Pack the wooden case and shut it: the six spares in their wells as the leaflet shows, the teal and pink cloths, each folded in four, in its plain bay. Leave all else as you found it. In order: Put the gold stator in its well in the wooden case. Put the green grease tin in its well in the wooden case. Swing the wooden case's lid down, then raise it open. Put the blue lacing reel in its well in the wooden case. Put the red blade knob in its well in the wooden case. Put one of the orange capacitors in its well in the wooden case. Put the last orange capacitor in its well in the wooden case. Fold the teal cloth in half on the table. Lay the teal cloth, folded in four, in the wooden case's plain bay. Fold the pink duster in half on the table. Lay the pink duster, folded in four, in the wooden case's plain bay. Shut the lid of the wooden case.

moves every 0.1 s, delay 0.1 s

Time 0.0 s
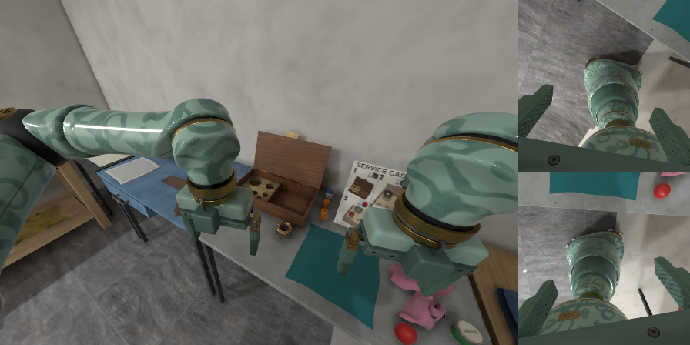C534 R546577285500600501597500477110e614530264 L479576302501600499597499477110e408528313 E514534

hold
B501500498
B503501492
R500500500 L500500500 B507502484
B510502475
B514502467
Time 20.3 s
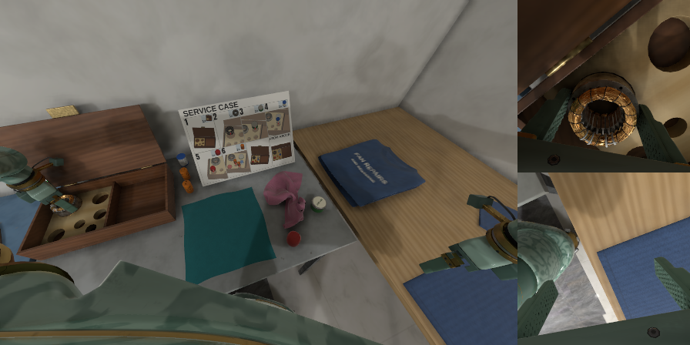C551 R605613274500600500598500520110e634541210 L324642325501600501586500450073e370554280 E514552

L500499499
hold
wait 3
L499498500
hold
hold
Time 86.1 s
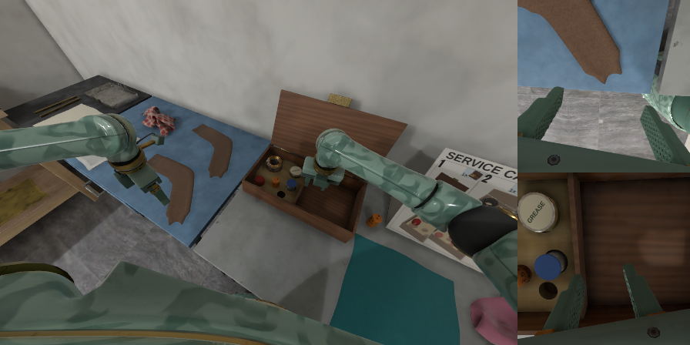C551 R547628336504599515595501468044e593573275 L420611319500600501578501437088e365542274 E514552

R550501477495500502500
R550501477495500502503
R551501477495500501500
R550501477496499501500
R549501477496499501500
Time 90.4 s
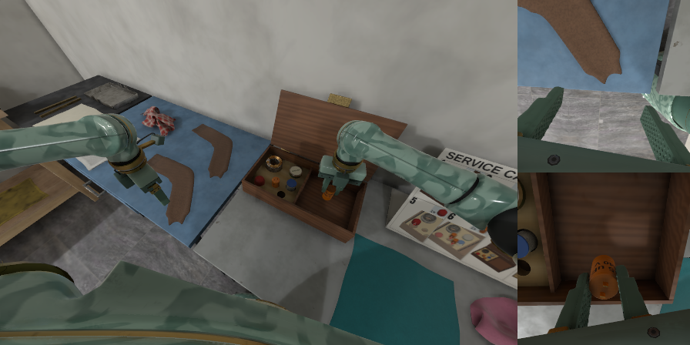C551 R547621329501600500596499472028e593566279 L420611319499600501578501437088e365542274 E514552

R449500516501499500500
R450500516
R452502516
R463512512
R477522507
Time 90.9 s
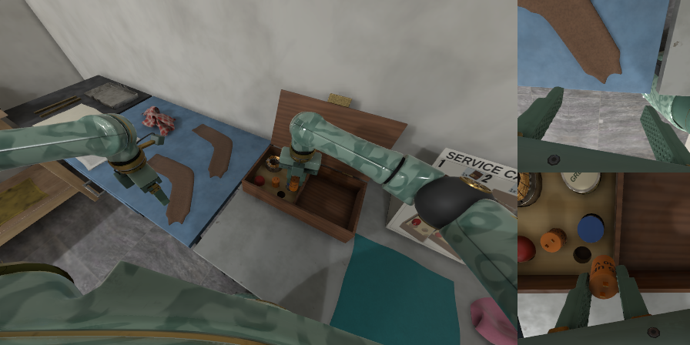C551 R523622337501600499596499473028e574566287 L420611319499600501578501437088e365542274 E514552

R490525503
R498521501
R501513499
R501505499500499500500
hold
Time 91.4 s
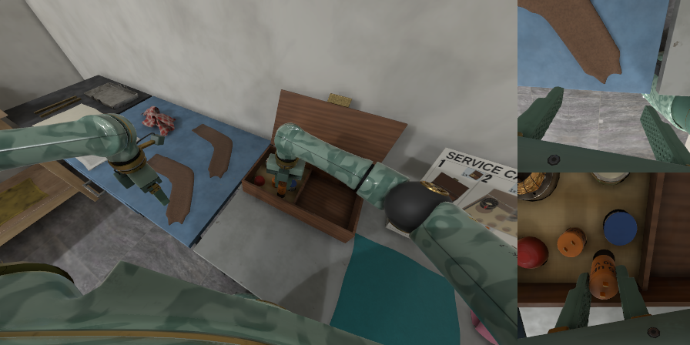C551 R516632339500600500596500473028e565571287 L420611319500600501578501437088e365542274 E514552

hold
R500504499
R500509499
R500510499
R500509499
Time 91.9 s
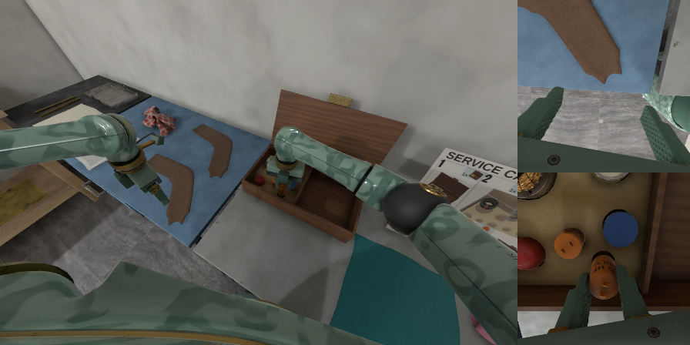C551 R517634339501600500596499474028e565572286 L420611319500600501578501437088e365542274 E514552

R501510499
R500510499
R500510500
R500509500
R500506500
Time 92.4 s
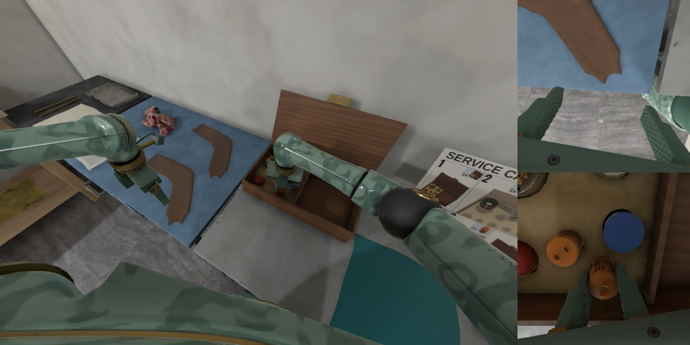C551 R517640339501600500596499473028e563574285 L420611319500600501578501437088e365542274 E514552

hold
hold
hold
R500499499500500500510
R500499499500500500509
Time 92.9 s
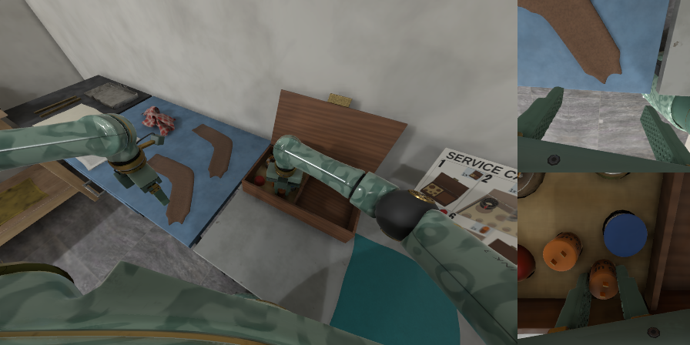C551 R517641339501600500596499473030e562575285 L420611319500600501578501437088e365542274 E514552

hold
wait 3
R500494500
R500483500
R503471497501498500500
R508463493501494501500
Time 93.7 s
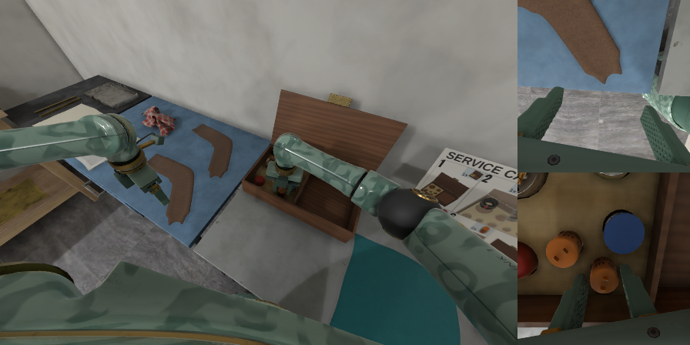C551 R517637339500600500596500474037e566572286 L420611319500600501578501437088e366542274 E514552

R515468487501489501500
R521482481501485501500
R525493477501482501500
R526496476500481501500
R526497476500480501500 L506500498500502500496
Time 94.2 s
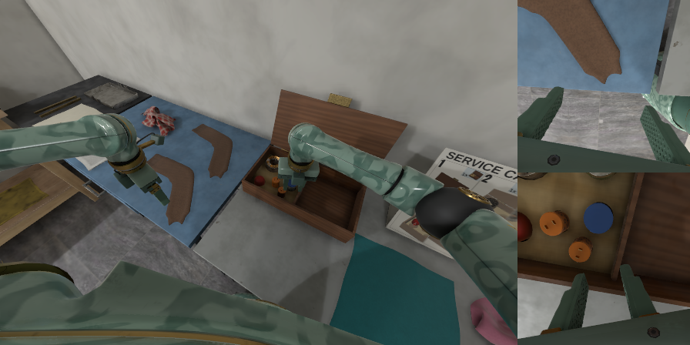C551 R525625331499600503600502494037e580571283 L420611319500600501578501437088e365542274 E514552

R526497477501480501500 L516501497500507499500
R527497477501480502500 L528502495500512498495
R527497476501480502500 L537503493501516497500
R526497476501481501503 L542503491501518497494
R525497476501481501500 L543503491501518497500
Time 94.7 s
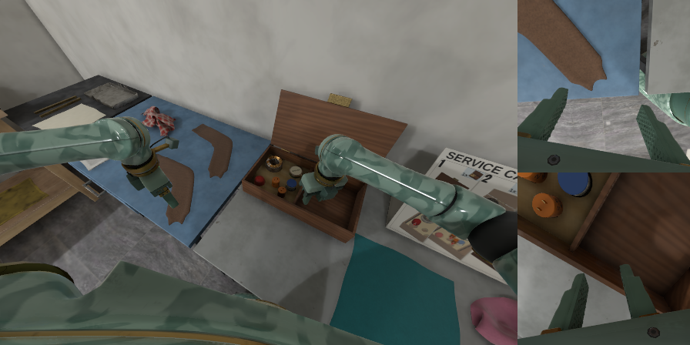C551 R539623319495600505595503531037e598572272 L431612317502600501567499426079e369545280 E514552

R525496477501481501500e526502472 L543503492501518497495
R526496477502481501500 L544503491501519497500
R526497477502481501500 L544503491501519497494e526514528
R526497476501481502500 L544503491501519497500e529513528
R526496476501481502500 L543503492501518496494
